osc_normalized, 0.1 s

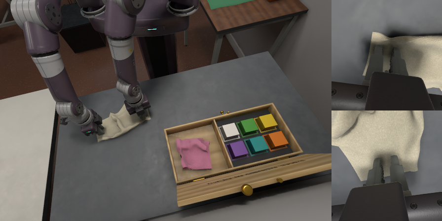R 515 -155 794, 0 1 -100, 92 40 0, 15. L 416 28 794, 1 0 -100, 48 -87 0, 16. Base. Camera 732 252 1475, -45 -15 -88, -13 99 -10

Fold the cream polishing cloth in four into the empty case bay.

[0.000, 0.000, 0.000, -0.003, 0.004, -0.010, 0.68, -0.001, 0.006, 0.000, 0.000, 0.000, 0.000, 0.66, 0.000, 0.000, 0.000]
